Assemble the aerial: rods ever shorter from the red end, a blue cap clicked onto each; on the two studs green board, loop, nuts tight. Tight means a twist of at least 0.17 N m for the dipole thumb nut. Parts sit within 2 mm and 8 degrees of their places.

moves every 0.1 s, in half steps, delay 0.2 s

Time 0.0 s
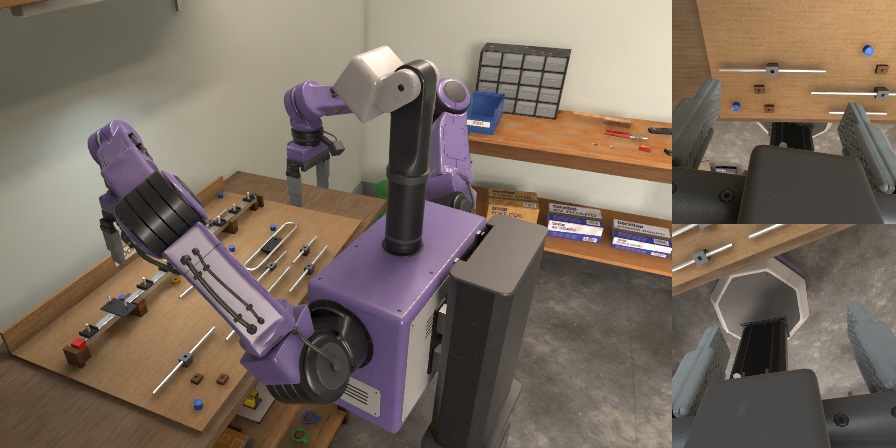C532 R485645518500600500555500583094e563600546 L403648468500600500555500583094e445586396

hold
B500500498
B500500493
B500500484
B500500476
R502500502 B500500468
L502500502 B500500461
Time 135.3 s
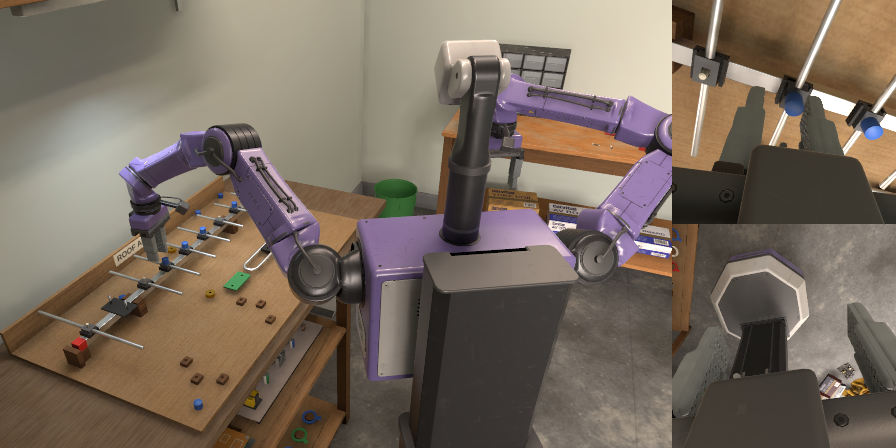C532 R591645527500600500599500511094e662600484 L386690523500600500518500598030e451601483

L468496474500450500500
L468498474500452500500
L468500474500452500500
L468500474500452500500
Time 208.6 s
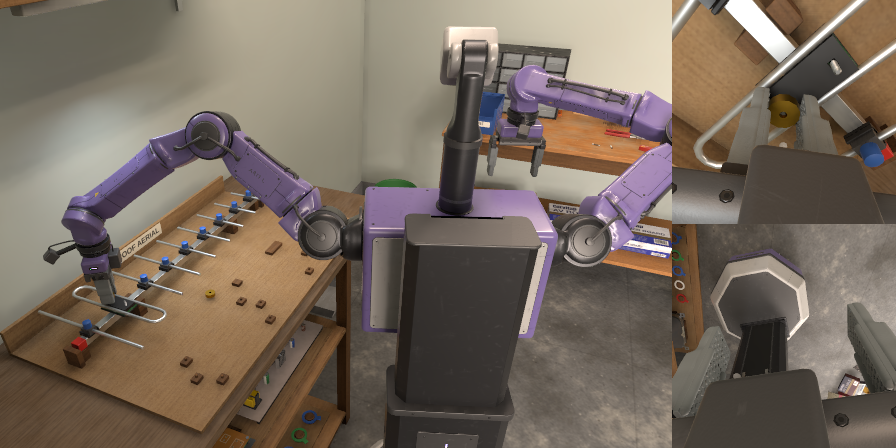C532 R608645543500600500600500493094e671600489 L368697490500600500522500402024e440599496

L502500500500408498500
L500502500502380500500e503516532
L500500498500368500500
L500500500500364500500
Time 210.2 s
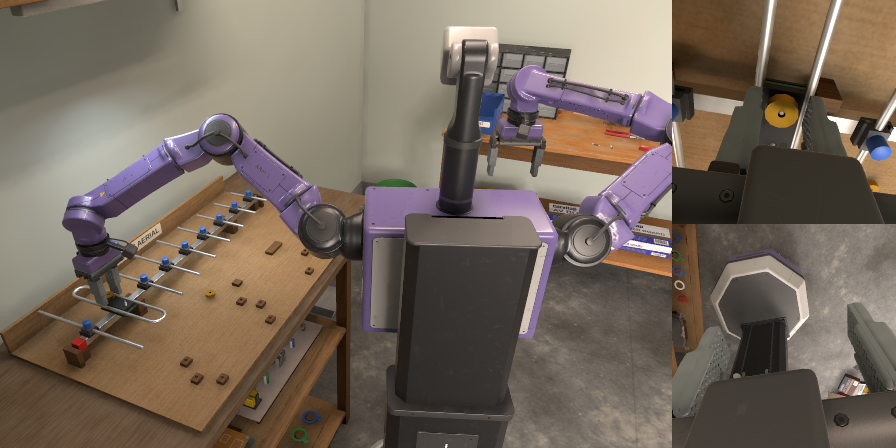C532 R608645543500600500600500493094e671600489 L368696490500600500521500598034e442608511

L500500500500364500500e501514512
L500500498500364500500
L502500498500364500500
L502500500500364500500
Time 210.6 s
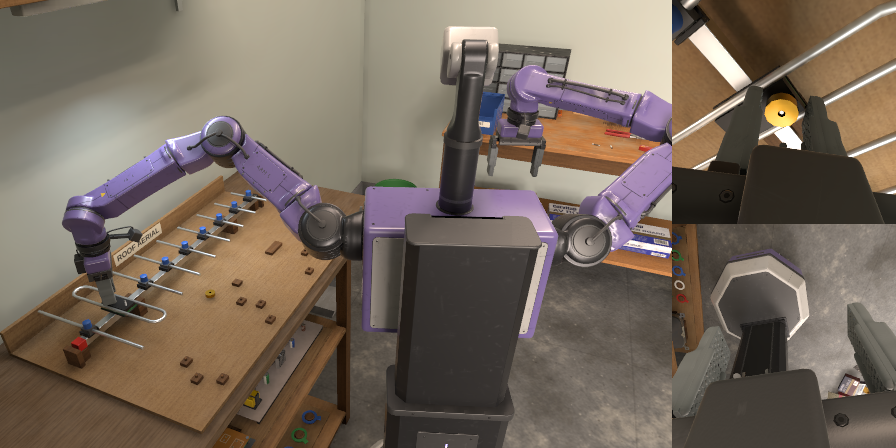C532 R608645543500600500600500493094e671600489 L368697491500600500445501584034e442610513

L500500500500364500500e503510510
L500498500500364502500
L500500500500366502500
L500500500500366500500e503510510
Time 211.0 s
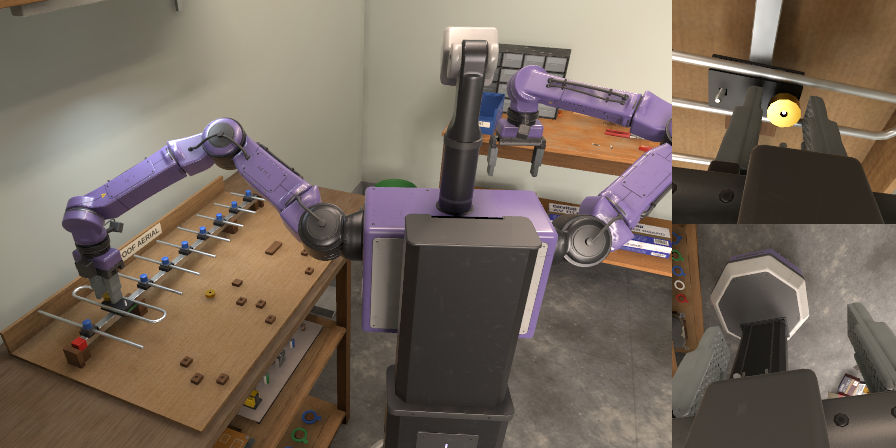C532 R608645543500600500600500493094e671600489 L368697490500600500402500520034e442612515

L500500500500364500500
L500500500500364500500
L500500500500370500500
L500500500500404500500e500506504
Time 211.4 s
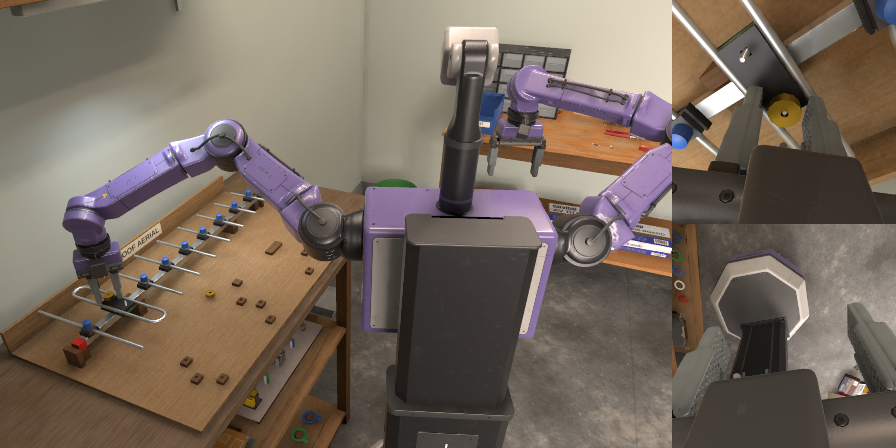C532 R608645543500600500600500493094e671600489 L368696490500600500417500444034e442613516

L500500500500450500485
L500500500500522500500
L500500500500580500500
L500498502500620500500e500494496
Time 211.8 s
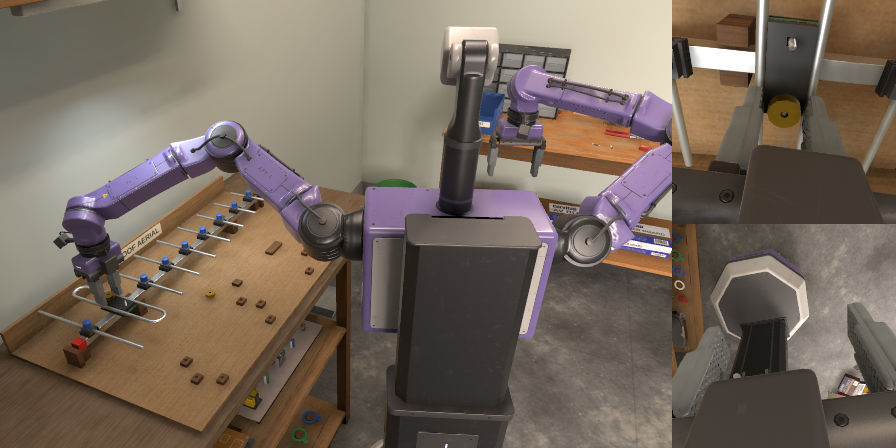C532 R608645543500600500600500493094e671600489 L368697490500600500454500411024e442614516

L500498500500634500500
L500498500500638500494e500496496
L500498500500638500500
L502498500500638500500
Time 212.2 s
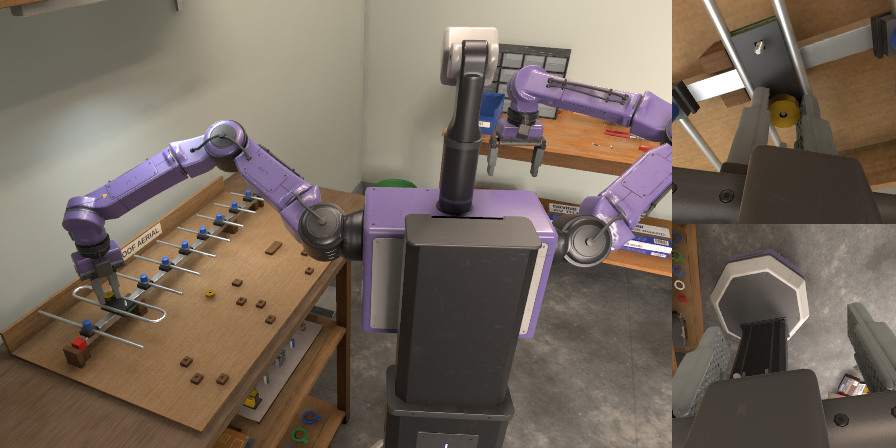C532 R608645543500600500600500493094e671600489 L368697490500600500410500457024e442613515

L502498500500638500500e499488492
L502498502500638500500
L502498502500638498500e498494494
L500498502500638498500
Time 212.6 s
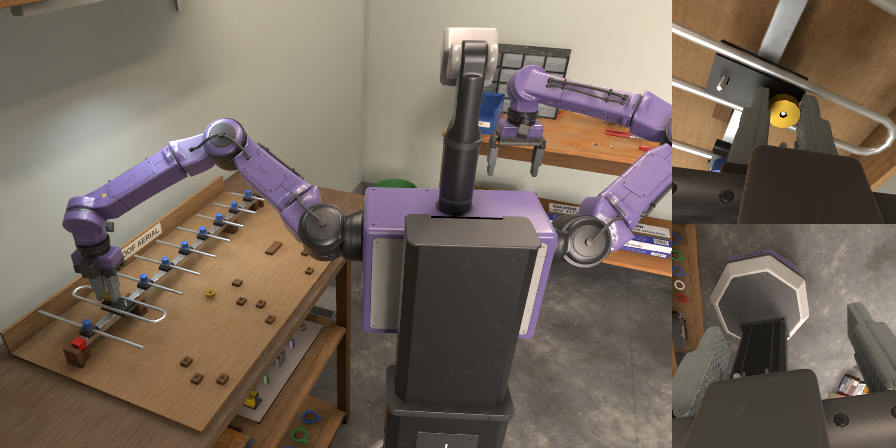C532 R608645543500600500600500493094e671600489 L368697490500600500406500535024e442611514

L500498502500640498500
L502498500500640500500e499488488
L502498500500638500500
L502498500500638500500
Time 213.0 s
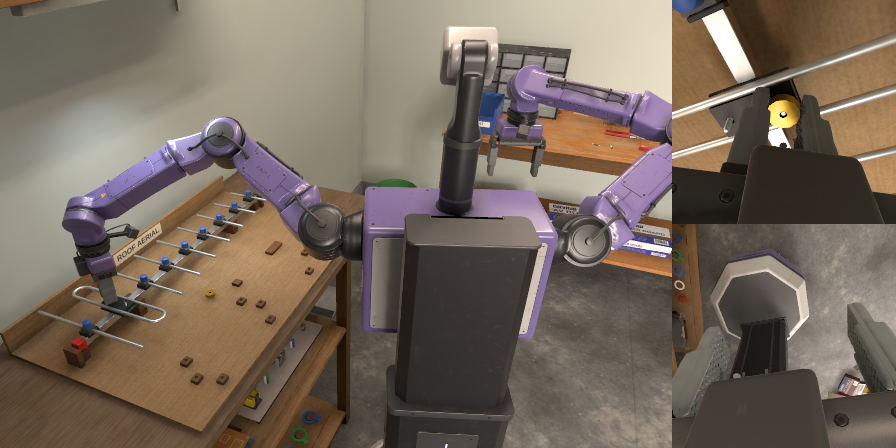C532 R608645543500600500600500493094e671600489 L368697490500600500461500592024e442609512

L500498502500638498500e497488486
L500498502500638500500
L500498502500638500500
L502498502500638500500e499486484
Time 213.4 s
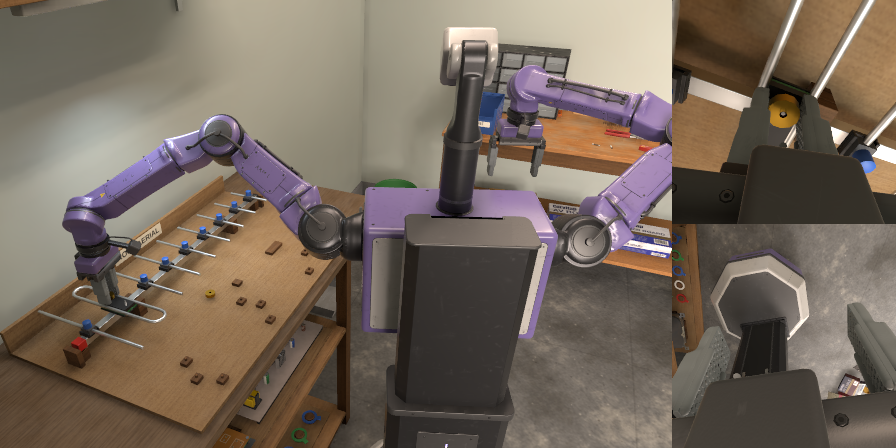C532 R608645543500600500600500493094e671599489 L368697490500600500539500592024e442607510

L502498502500638500500
L502498502500638500500
L502498502500638500500e498484478
L502498502500638500500
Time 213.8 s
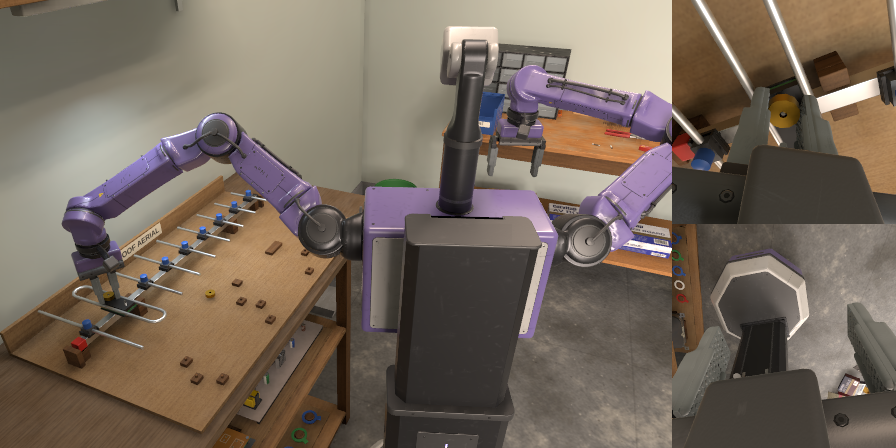C532 R608645543500600500600500493094e671600489 L368697490500600500593500536024e441605507

L502498502500638500500
L502498502500638500500e496484472
L502498502500638500500
L502498502500638498500
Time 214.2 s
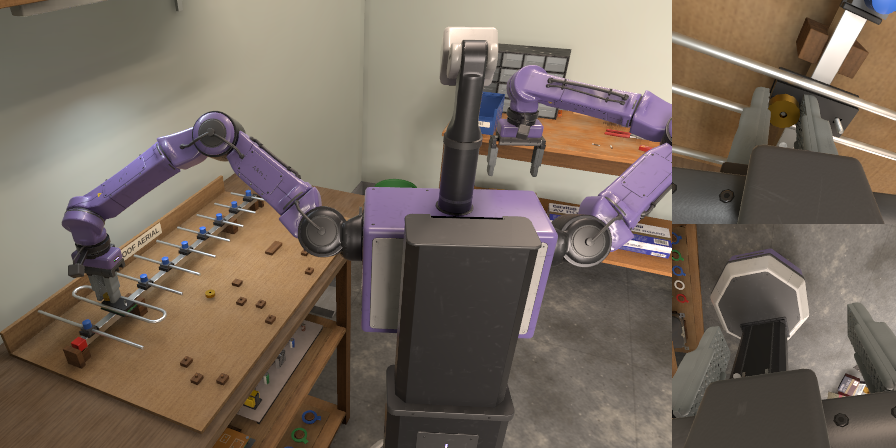C532 R608645543500600500600500493094e671600489 L368697490500600500591500458024e441602503

L502498502502632498500e495486468
L500498502502594498500
L500498502502552500500
hold
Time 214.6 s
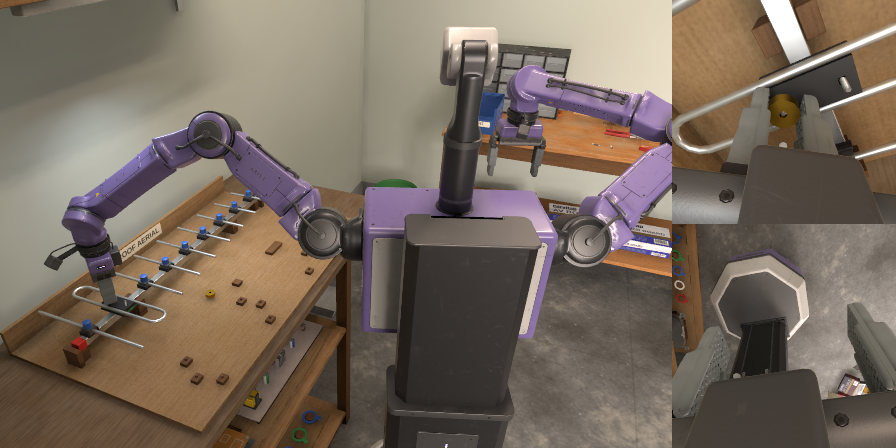C532 R608645543500600500600500493094e671600489 L368697490500600500535500406024e440600498

hold
hold
hold
L502498502500494500510
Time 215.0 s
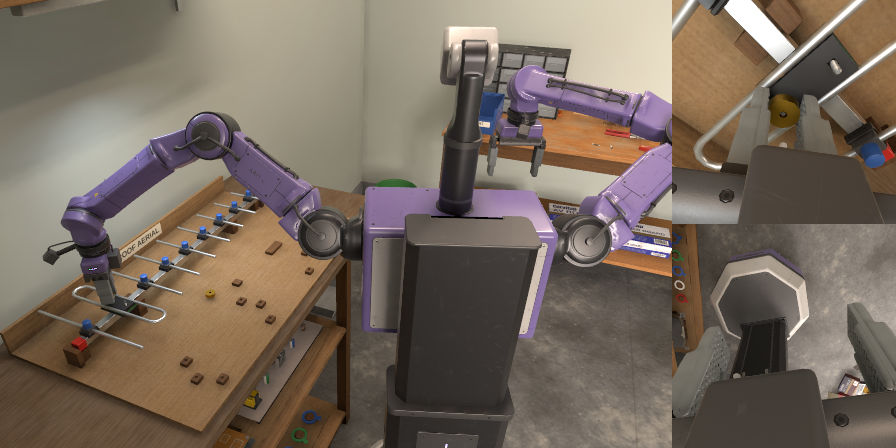C532 R608645543500600500600500493094e671600489 L368697490500600500521500402024e440599497

L502498502500482500500
L502500500500444500500
L500500498500406500500
L500500498500378500500
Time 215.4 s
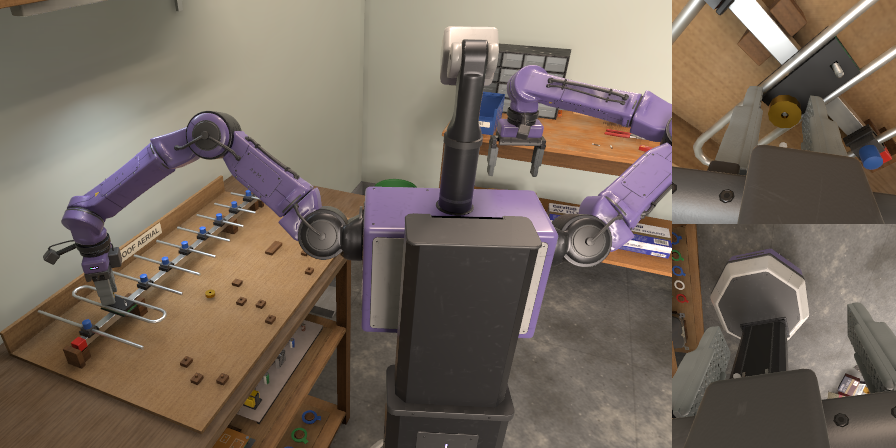C532 R608645543500600500600500493094e671600489 L368697491500600500531500405034e440600498

L500500498500368500500e505518534
L500500500500366500500
L500500500500364500500
L500500500500364500500
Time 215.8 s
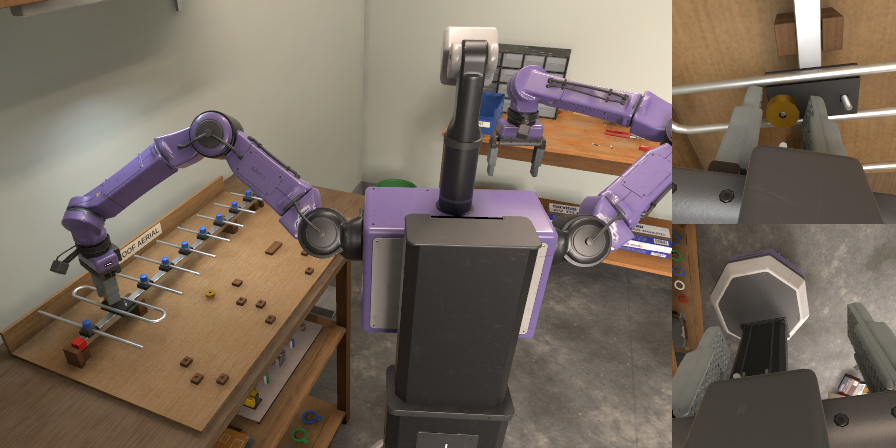C532 R608645543500600500600500493094e671600489 L368697490500600500587500450034e441602503

L500500500500364500500e502518526
L500500500500364500500
L500500500500364500500
L500500500500364500500
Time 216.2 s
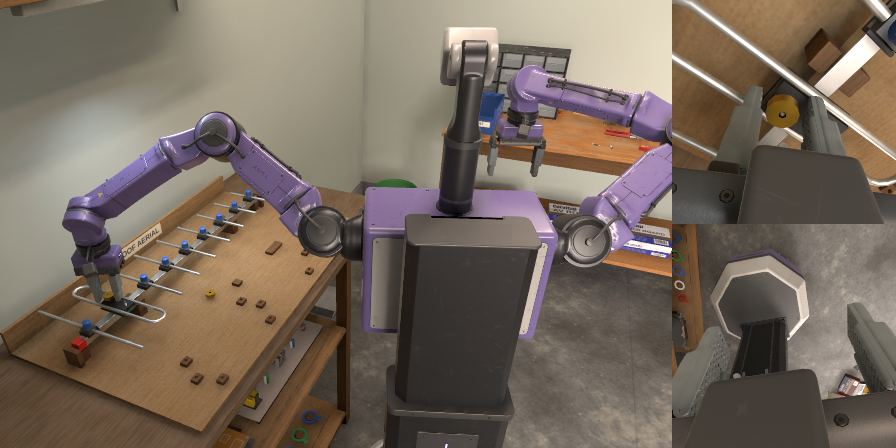C532 R608645543500600500600500493094e671600489 L368697490500600500596500527034e441605507

L500500500500366500500e502516520
L500498500500366500500
L500498500500364500500
L500500500502364500500e501514514
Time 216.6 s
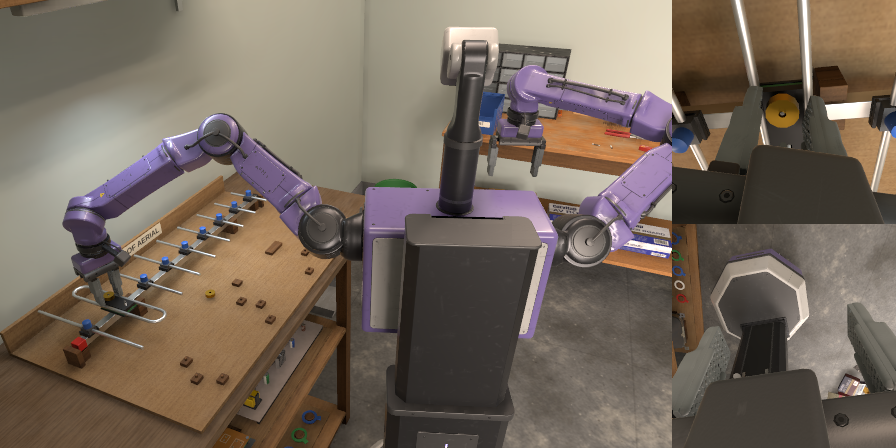C532 R608645543500600500600500493094e671600489 L368697490500600499549501587034e442607510

L500500500502364500500
L500500500500364500500
L502500500500364500500e501514512
L500500500500364500500
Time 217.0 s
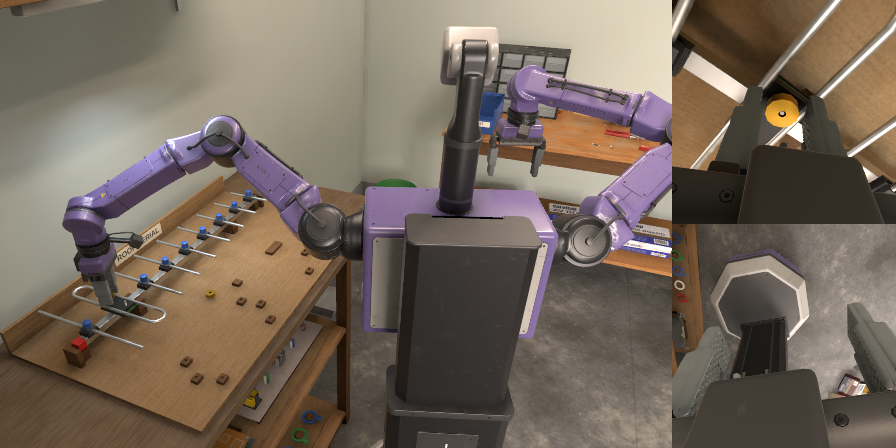C532 R608645543500600500600500493094e671600489 L368697490500600500472500596034e442609513

L502500498500364500500
L500498500500364500500e501510510
L500500500500364500500
L500500500500364500500
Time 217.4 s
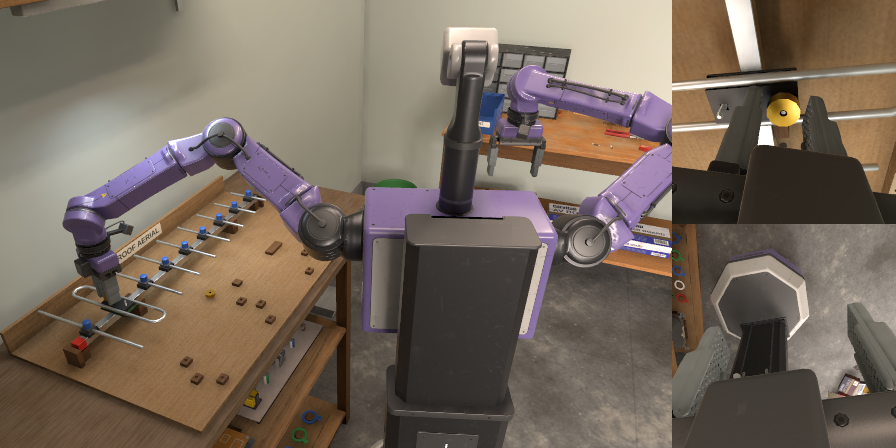C532 R608645543500600500600500493094e671600489 L368697490500600500412500548034e442611514

L500500500500364500500e501510508
L500500500500364500500
L500500500500364500500
L500500500500366500500e500508506
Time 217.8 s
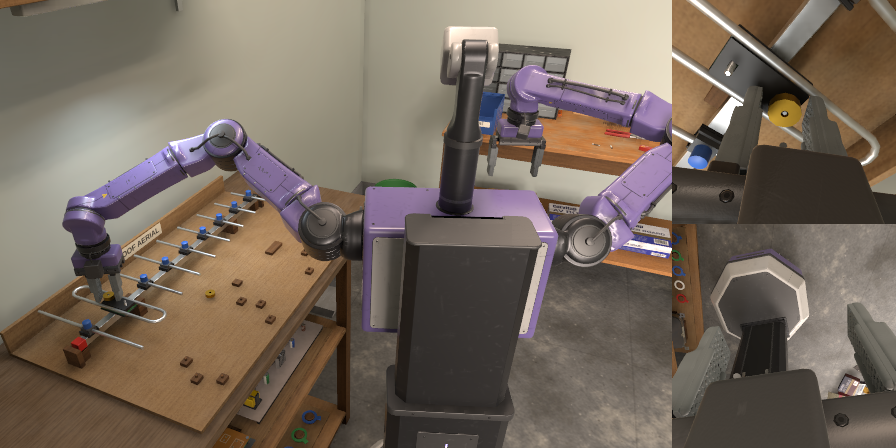C532 R608645543500600500600500493094e671600489 L368697490500600500404500471034e442613516

L500500500500372500500
L500500498500404500500
L500500500500450500484
L500500500500520500500
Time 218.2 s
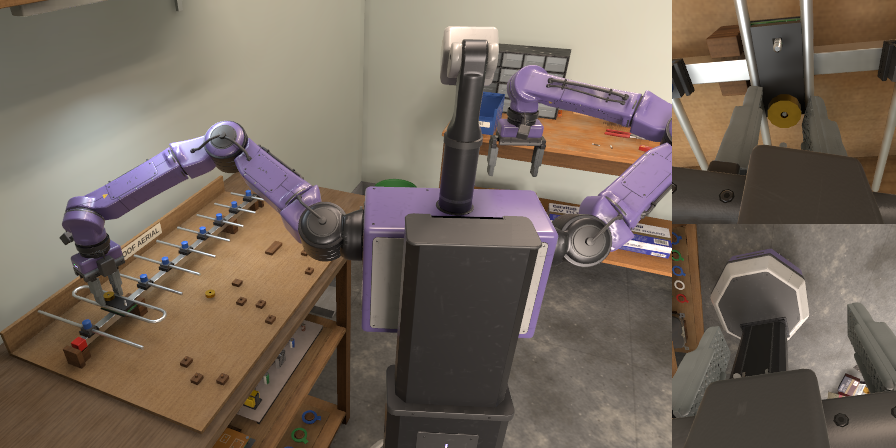C532 R608645543500600500600500493094e671600489 L368697490500600500448500414034e442614516

L500498500500580500500e502498500
L502498502500620500500
L502498502500636500500
L502498500500638500500e500494496
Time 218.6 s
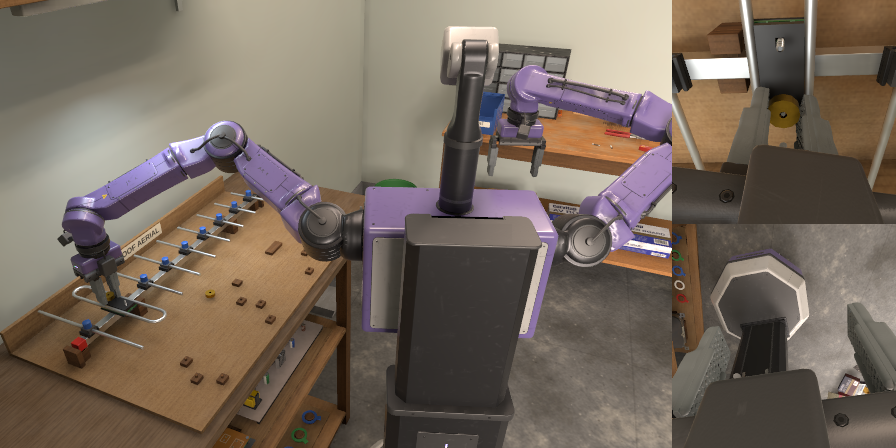C532 R608645543500600500600500493094e671600489 L368697490500600500426500432024e442614516

L502498500500638500500
L500498500500638500500
L500498502500638500500e499490492
L500498502500638500500
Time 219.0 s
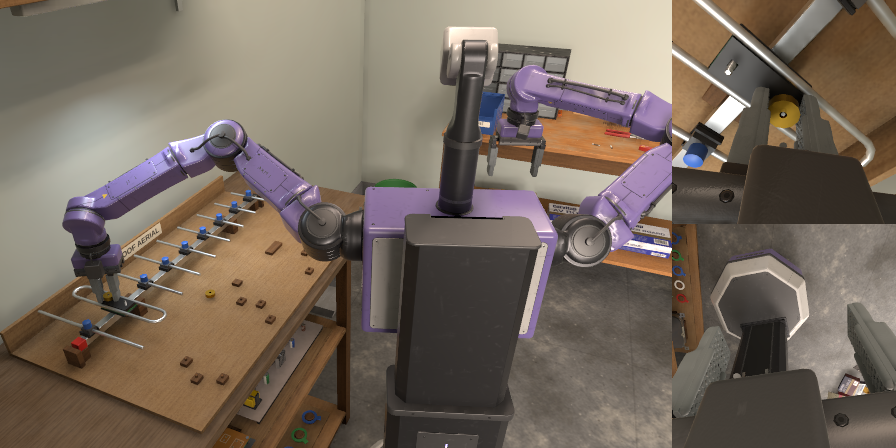C532 R608645543500600500600500493094e671600489 L368697490500600500400500506024e442612515

L500498502502638500500e499492492
L500498502502638500500
L502498502500638500500
L502498502500638500500e499488490
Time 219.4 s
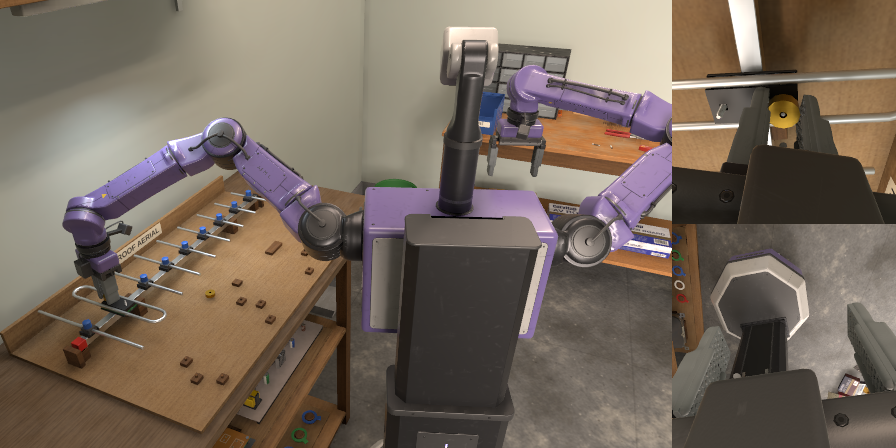C532 R608645543500600500600500493094e671600489 L368697490500600500435500576024e442611514

L502498502500638500500
L502498502500638500500
L502498502500638500500e497488486
L502498502500640500500
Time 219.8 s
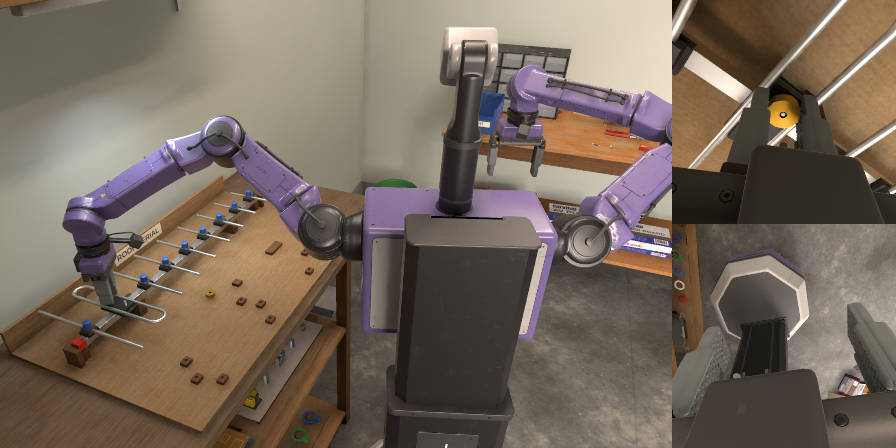C532 R608645543500600500600500493094e671600489 L368697490500600500509500600024e442608512

L500498502500640498500
L500498502500638500500e497488484
L500498502500638500500
L502498500500638500500
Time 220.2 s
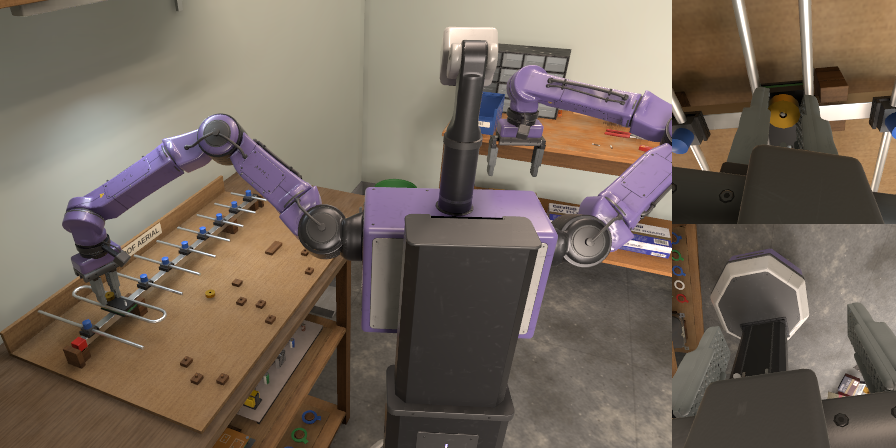C532 R608645543500600500600500493094e671600489 L368697490500600500579500562024e441606509

L502498502500638500500
L502498502500638500500e498484478
L502498502500638500500
L502498502500638500500
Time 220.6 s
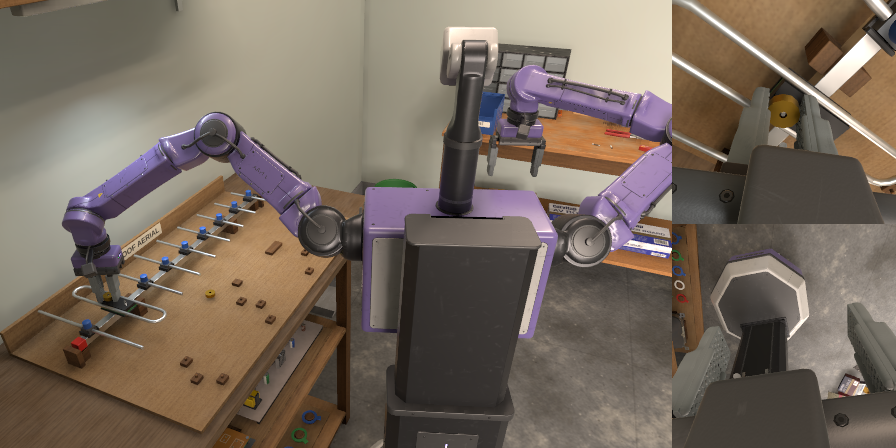C532 R608645543500600500600500493094e671600489 L368697490500600500599500487024e441604505

L502498502500638500500e496484472
L502498502500638498500
L502498502500632498500
L500498502500594498500
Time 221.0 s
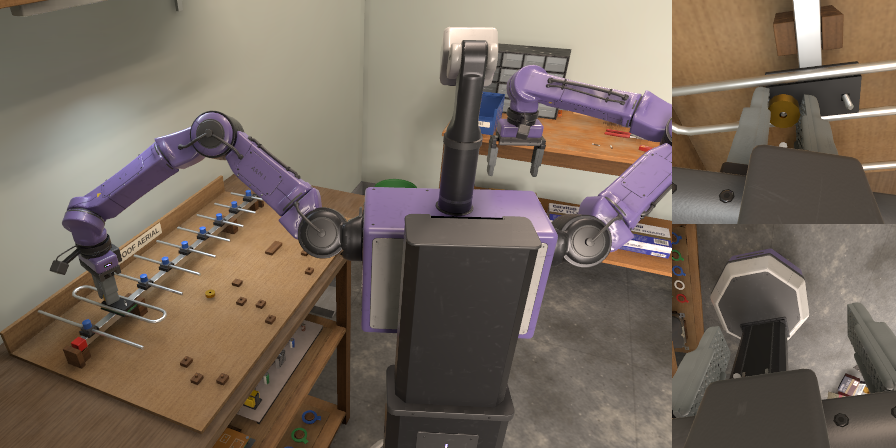C532 R608645543500600500600500493094e671600489 L368697490500600500559500419024e441601501

L502496500502550500500
hold
hold
L500498502500502500500
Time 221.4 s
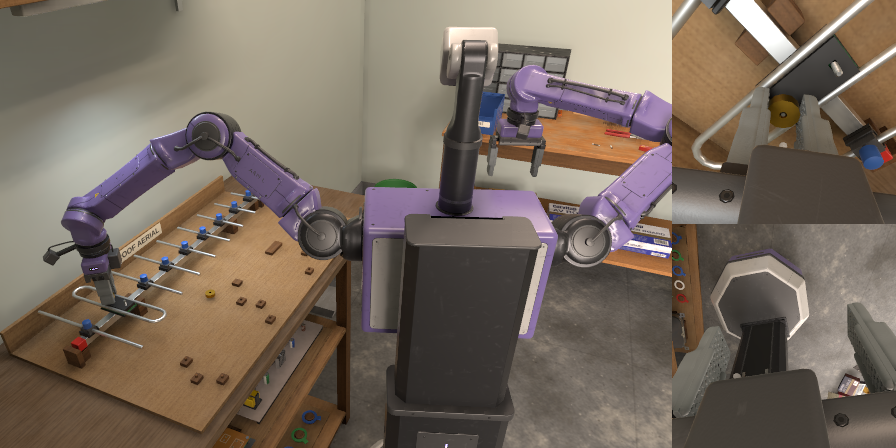C532 R608645543500600500600500493094e671600489 L368697490500600500522500402024e440600497

hold
hold
L502498502500494500510
L502498500500482500500
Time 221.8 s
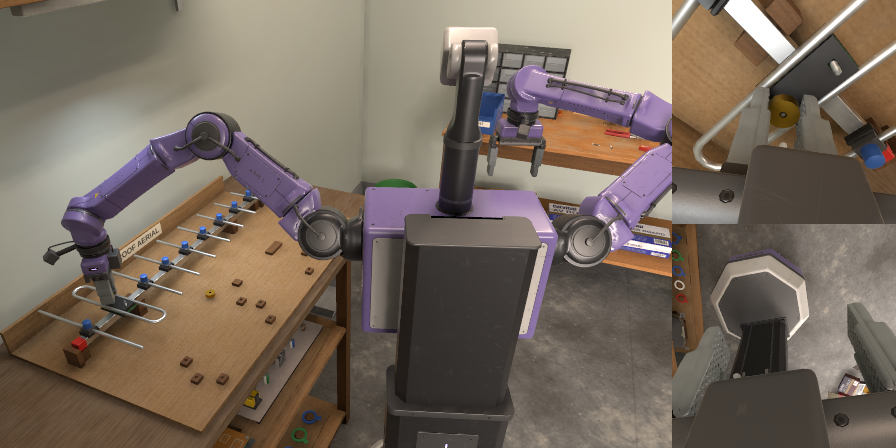C532 R608645543500600500600500493094e671600489 L368697490500600500521500402024e440600497

L502500500500444500500e502508520
L500500498500406500500
L500500500500378500500
L500500500500368500500
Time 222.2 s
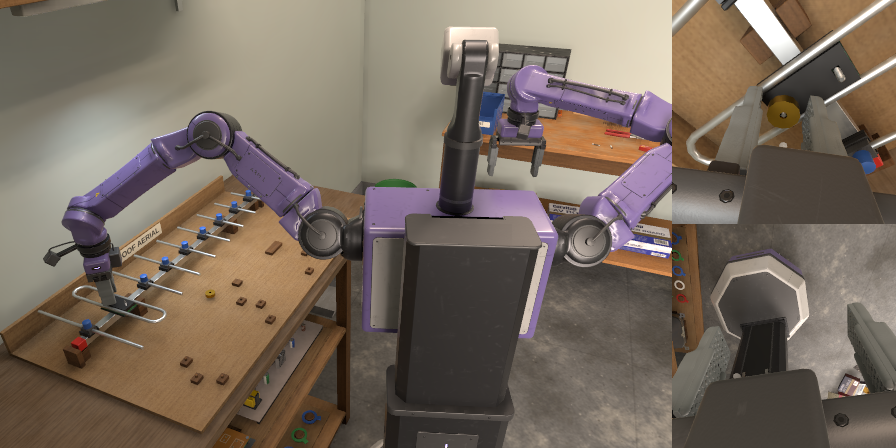C532 R608645543500600500600500493094e671600489 L368697490500600500546500411034e440600500

L500500500500366500500e505520532
L500500500500364500500
L500500500500364500500
L500500500500364500500
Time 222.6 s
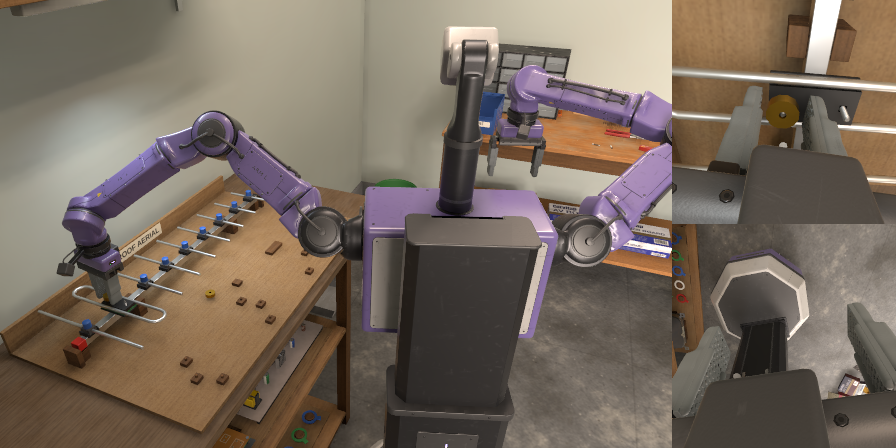C532 R608645543500600500600500493094e671600489 L368697490500600500595500468034e441603505

L500500500500366498500e502516522
L500500500500366500500
L500500500500364500500
L500500500500364500500e501516518
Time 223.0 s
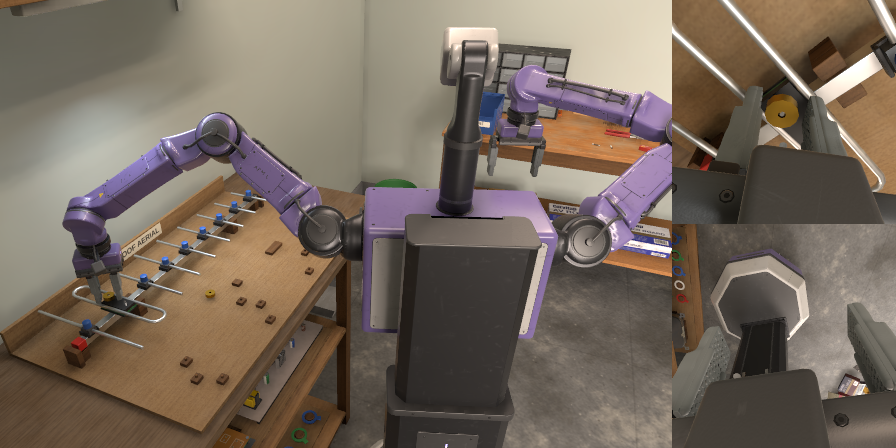C532 R608645543500600500600500493094e671600489 L368697490500600500589500545034e441606509

L500500500500364500500
L500498500500364500500
L500500500500364500500e501514514
L500500500500364500500
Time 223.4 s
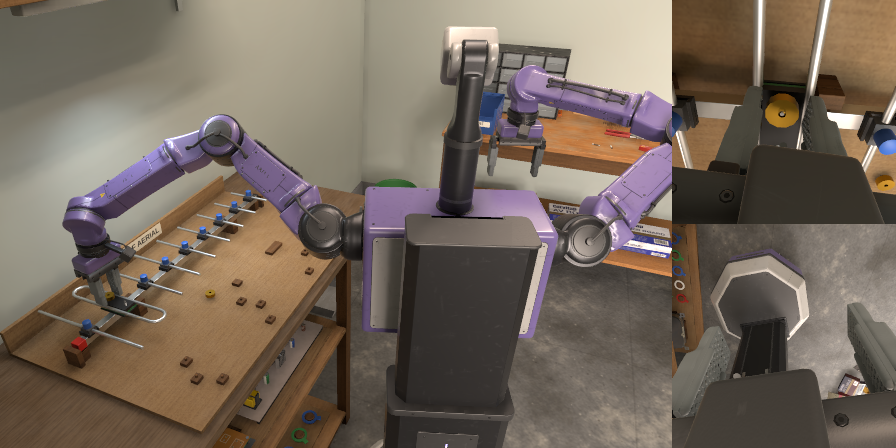C532 R608645543500600500600500493094e671600489 L368697490500600500531500595034e442608511

L500500500500364500500
L500500500500364500500e501512510
L500500498500364500500
L502500498500364500500
